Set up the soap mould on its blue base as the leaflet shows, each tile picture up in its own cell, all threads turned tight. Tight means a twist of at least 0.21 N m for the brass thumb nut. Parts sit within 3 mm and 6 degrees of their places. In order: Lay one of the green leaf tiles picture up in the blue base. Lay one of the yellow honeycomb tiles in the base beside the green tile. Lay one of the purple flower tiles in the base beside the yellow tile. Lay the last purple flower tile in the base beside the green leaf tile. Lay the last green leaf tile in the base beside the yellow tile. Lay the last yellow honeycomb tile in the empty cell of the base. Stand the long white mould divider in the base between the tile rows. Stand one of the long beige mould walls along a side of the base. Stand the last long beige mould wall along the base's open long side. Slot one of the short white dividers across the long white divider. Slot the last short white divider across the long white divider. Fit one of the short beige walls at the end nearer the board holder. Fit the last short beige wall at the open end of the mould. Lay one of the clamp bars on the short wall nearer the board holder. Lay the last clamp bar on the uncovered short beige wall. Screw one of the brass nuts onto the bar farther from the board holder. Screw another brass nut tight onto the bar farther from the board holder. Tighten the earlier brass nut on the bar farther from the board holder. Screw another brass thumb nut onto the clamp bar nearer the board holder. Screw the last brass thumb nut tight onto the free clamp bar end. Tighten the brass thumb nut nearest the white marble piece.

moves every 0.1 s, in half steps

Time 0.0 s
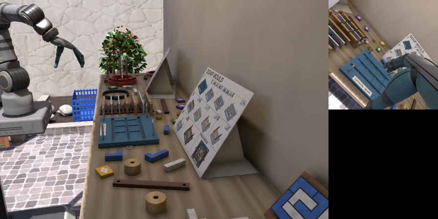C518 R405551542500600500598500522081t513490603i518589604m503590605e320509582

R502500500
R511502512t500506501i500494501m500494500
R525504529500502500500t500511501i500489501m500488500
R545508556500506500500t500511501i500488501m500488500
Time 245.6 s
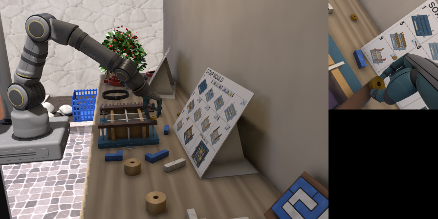C518 R489596518500600500591500542013t514522604i513557605m505538553e397514510

R502502498500550500500
R500504500498576500500
R500504500500584500500
R502502502500586500500t501515496
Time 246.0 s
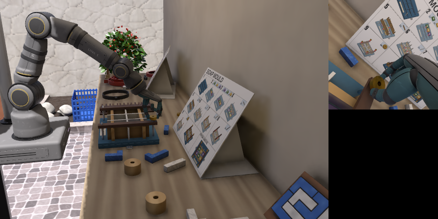C518 R489597518499600500600501502012t514522604i513557605m505538553e394512516

R502502500500584500500
R502502500498570498500
R502500500498544498500
hold
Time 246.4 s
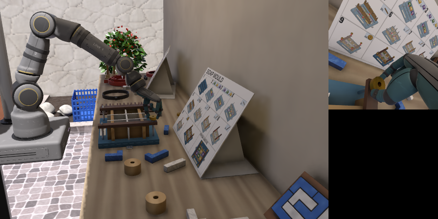C518 R489597519500600500594500465013t513522604i513557605m505538553e394513525

hold
R502502498
hold
Rt501508498i501493498
Rt499500500i500500501
R510502498t500501500i500499500
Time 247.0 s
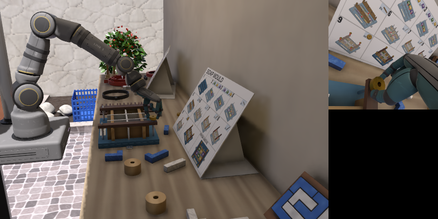C518 R489597519500600500594500465015t512520604i513558605m505538553e394513526

R522500499t500501500i500499500
R526500515
R518500543i500499500
R500502549t503509499
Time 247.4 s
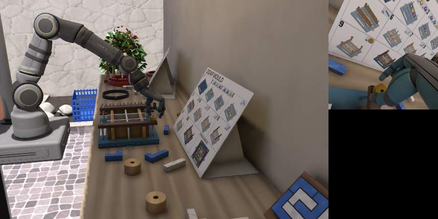C518 R492597522500600500594500465016t511518605i513556605m505538553e396514527

R479502525t503509499
R463500481t501502500i500501500m500499504
R461498443t500499500m500499506
R474498428i500502500m500499507
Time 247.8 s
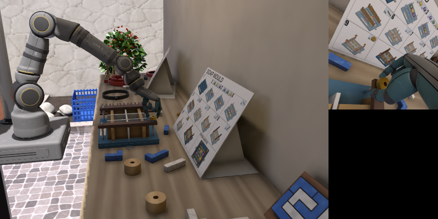C518 R487597521501600500594499465016t513522604i514564606m505536557e393513527

R489500421
R511500446i499492499
R535500484m500500502
R546500523i500499500
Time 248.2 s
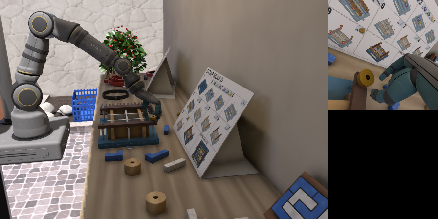C518 R489597512500600500594500465013t513521604i512558605m505536561e394513524

R541500555
R523500571m500501501
R507500578
R489498562t514506501
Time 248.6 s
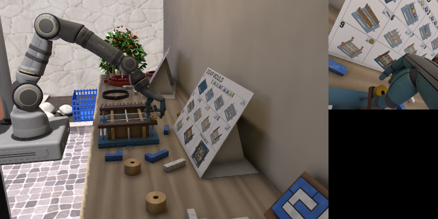C518 R492597523500600500594500465019t508516604i513558605m505537562e397514528

R470500523t512510500
R458500476t503503500
R461500443t500501500m500500501
R478500427t498499500
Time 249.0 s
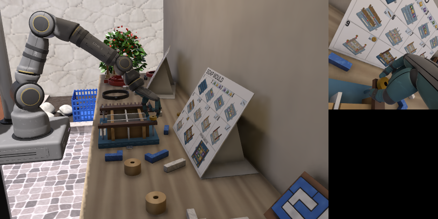C518 R487597521501600500594499466017t514521604i514565606m505537562e392512527

R492502416
R510500443i499491499
R535500482
R546500523i500499500
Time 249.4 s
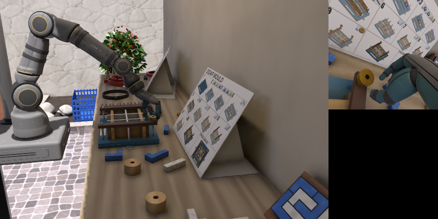C518 R489597512500600500594500465014t513520604i513558605m505537563e394513524

R541502557
R523500571
R506500576
R490498559t511509501
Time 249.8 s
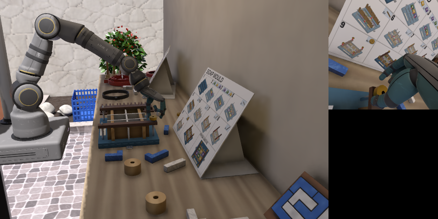C518 R492597523500600500594500465018t509516604i513558605m505537563e397515528

R470500521t510510500
R456500477t503503500
R461500443t501500500
R478500427t499499500
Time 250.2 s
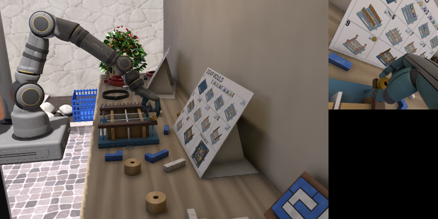C518 R487597521501600500594499466017t514521604i514565606m505537563e392512527

R492502418t499499500
R510500443i499491499
R537500480
R547500520i500499500
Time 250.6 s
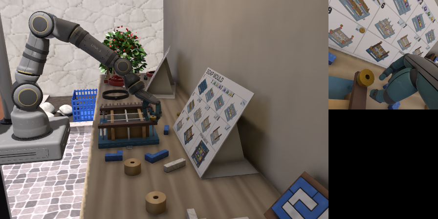C518 R489597512500600500594500465014t513521604i513558605m505537563e394513524

R541502555
R522500573
R507498578
R489498562t511507501
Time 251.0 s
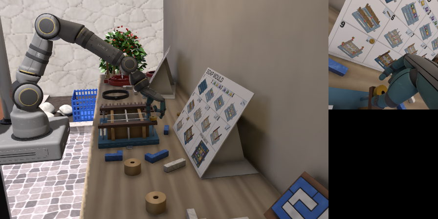C518 R492597523500600500594500465019t509516605i513558605m505537563e397515529

R470500521t511510500
R456500477t503503500
R461500443
R478500427t499499500
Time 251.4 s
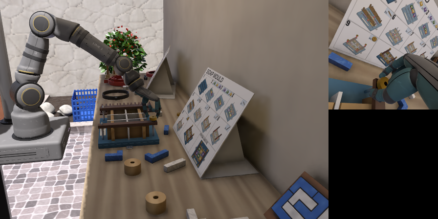C518 R487597521501600500594499466017t514521605i514565606m505537563e392513527

R492502416
R510500443i499491499
R537500482
R548500522i500499500
